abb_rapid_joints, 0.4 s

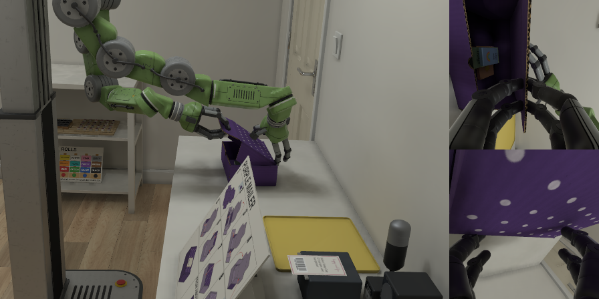R joints -3 35 26 23 67 -98 -91, 653 -16 99, 4 60 -80, -50 70 51, 106, tips 19 -62 147, 18 61 147, -18 61 147, -18 -61 147. L joints -54 -19 26 94 -42 -74 -92, 498 -41 169, 95 4 -32, 32 1 95, 0, tips 18 6 146, 18 -6 145, -18 -6 145, -18 6 146. Torso joints 744. Base. Camera 345 -1648 689, 9 93 -34, 100 -8 5
T_ROB_R: MoveAbsJ [-3.1,35.3,26.4,22.9,67.2,-97.7,-91.4], vmax, fine, tool0;
T_ROB_R: g_MoveTo 106.5;
T_ROB_R: Set_thumb [18.5,-61.7,146.9];
T_ROB_R: Set_index [18.4,60.8,146.6];
T_ROB_R: Set_middle [-18.4,60.9,146.9];
T_ROB_R: Set_ring [-18.4,-60.7,146.8];
T_ROB_L: MoveAbsJ [-54.2,-19.4,25.9,94.1,-42.1,-74.0,-92.4], vmax, fine, tool0;
T_ROB_L: g_MoveTo 0.0;
T_ROB_L: Set_thumb [18.2,5.8,145.6];
T_ROB_L: Set_index [18.4,-5.9,145.2];
T_ROB_L: Set_middle [-18.4,-5.8,145.1];
T_ROB_L: Set_ring [-18.4,5.9,145.8];
Set_torso [743.8];
Set_base [0.0,0.0,0.0];

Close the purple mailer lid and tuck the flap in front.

T_ROB_R: MoveAbsJ [-3.1,35.7,25.9,22.7,67.2,-97.7,-91.5], vmax, fine, tool0;
T_ROB_R: g_MoveTo 95.3;
T_ROB_R: Set_thumb [18.1,-60.2,146.6];
T_ROB_R: Set_index [18.4,61.1,146.5];
T_ROB_R: Set_middle [-18.4,61.2,146.9];
T_ROB_R: Set_ring [-18.4,-61.0,146.7];
T_ROB_L: MoveAbsJ [-55.7,-13.6,14.3,83.9,-72.8,-67.7,-66.4], vmax, fine, tool0;
T_ROB_L: Set_thumb [18.2,-24.5,124.5];
T_ROB_L: Set_index [18.4,35.2,112.0];
T_ROB_L: Set_middle [-18.4,35.3,112.0];
T_ROB_L: Set_ring [-18.4,-36.3,110.9];
